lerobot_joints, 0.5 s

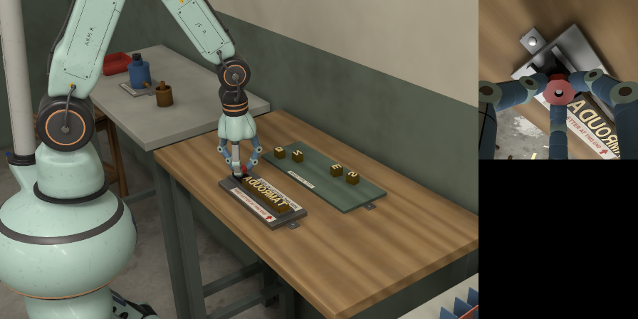R joints 19 14 129 5 29 46, 326 -116 52, -1 0 -100, 36 -93 0, 23, tips 0 -19 145, 18 9 146, -17 10 145. Torso joints 269. Base. Camera -289 -1203 756, 43 76 -48, 85 -53 -8
{"j1.pos": 18.5, "j2.pos": 14.0, "j3.pos": 129.4, "j4.pos": 5.0, "j5.pos": 29.3, "j6.pos": 46.4, "grip.pos": 16, "thumb_x.pos": 0.0, "thumb_y.pos": -19.3, "thumb_z.pos": 145.4, "index_x.pos": 17.6, "index_y.pos": 9.3, "index_z.pos": 146.3, "middle_x.pos": -16.8, "middle_y.pos": 10.0, "middle_z.pos": 145.3, "t1.pos": 269.3, "forward.pos": 0.0, "left.pos": 0.0, "turn_left.pos": 0.0}

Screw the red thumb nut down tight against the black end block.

{"j1.pos": 18.7, "j2.pos": 14.1, "j3.pos": 128.9, "j4.pos": 5.1, "j5.pos": 30.1, "j6.pos": 110.2, "grip.pos": 16, "thumb_x.pos": 0.0, "thumb_y.pos": 11.7, "thumb_z.pos": 125.6, "index_x.pos": -21.4, "index_y.pos": -12.0, "index_z.pos": 112.0, "middle_x.pos": 18.2, "middle_y.pos": -10.5, "middle_z.pos": 116.1, "t1.pos": 269.4, "forward.pos": 0.0, "left.pos": 0.0, "turn_left.pos": 0.0}
